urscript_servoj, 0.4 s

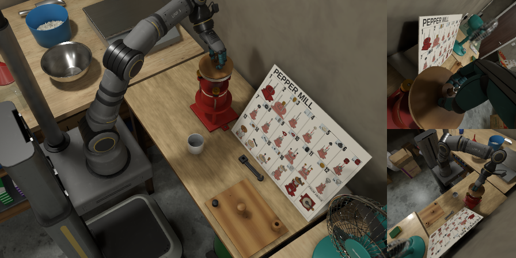R joints 6 21 30 76 -47 99 109, 492 7 272, 1 -4 -100, 4 -100 4, 23, tips 12 21 104, 16 56 105, 3 57 105. Torso joints 571. Base. Camera -64 -731 1183, 31 49 -81, 85 -53 0
servoj([0.1091, 0.3660, 0.5187, 1.3264, -0.8236, 1.7207, 1.9021])
rq_move(181)
set_thumb([0.012, 0.021, 0.104])
set_index([0.016, 0.056, 0.105])
set_middle([0.003, 0.057, 0.105])
set_torso([0.571])
set_base([0.000, 0.000, 0.0000])

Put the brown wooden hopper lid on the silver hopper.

servoj([0.1074, 0.3680, 0.5185, 1.3360, -0.8225, 1.7141, 1.9117])
rq_move(228)
set_thumb([0.015, 0.050, 0.093])
set_index([0.017, 0.036, 0.098])
set_middle([0.004, 0.046, 0.101])
set_base([0.000, 0.000, 0.0002])
